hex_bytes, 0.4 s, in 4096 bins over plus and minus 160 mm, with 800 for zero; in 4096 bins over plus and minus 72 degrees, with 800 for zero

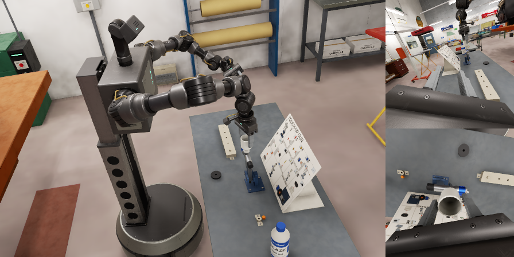R 118 1000 1181, 0 100 0, -45 0 89, 58. L 141 999 1712, 24 -1 -97, -85 47 -22, 41. Base. Camera 1967, -7 61 79, 99 12 0

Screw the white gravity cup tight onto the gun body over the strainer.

8008038038057FE88D989800800800800800800A1B800800800
